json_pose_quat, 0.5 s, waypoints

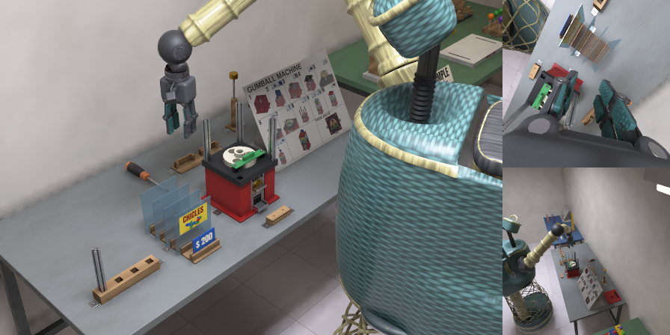R 687 -89 318, 0 -1 -100, 100 0 0, 40. Base. Camera -139 1202 1191, 36 -75 -55, -90 -43 0
{"arm": {"position": [0.687, -0.089, 0.318], "rotation": [0.003, 0.706, 0.708, -0.004], "gripper": 0.040}, "base": [0.000, 0.000, 0.000]}

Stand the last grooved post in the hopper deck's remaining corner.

{"arm": {"position": [0.695, 0.095, 0.263], "rotation": [0.001, 0.465, 0.885, -0.005]}}
